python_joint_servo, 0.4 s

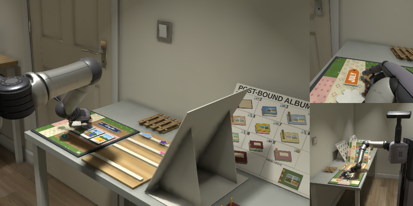R joints 98 17 42 91 19 49 -3, 615 -7 828, 45 50 -74, 79 -60 7, 54, tips 6 -5 103, 12 87 104, 6 36 62, -8 34 55. Torso joints 760. Base. Camera -722 -888 1509, 87 35 -35, 38 -92 3
arm.servo_j([1.705, 0.301, 0.733, 1.582, 0.330, 0.857, -0.051])
arm.gripper.move(0.054)
arm.move_thumb(0.006, -0.005, 0.103)
arm.move_index(0.012, 0.087, 0.104)
arm.move_middle(0.006, 0.036, 0.062)
arm.move_ring(-0.008, 0.034, 0.055)
torso.move(0.760)
base.move(0.000, 0.000, 0.000)

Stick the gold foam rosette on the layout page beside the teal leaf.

arm.servo_j([1.714, 0.302, 0.733, 1.589, 0.334, 0.860, -0.055])
arm.gripper.move(0.060)
arm.move_thumb(0.013, -0.010, 0.103)
arm.move_index(0.012, 0.089, 0.104)
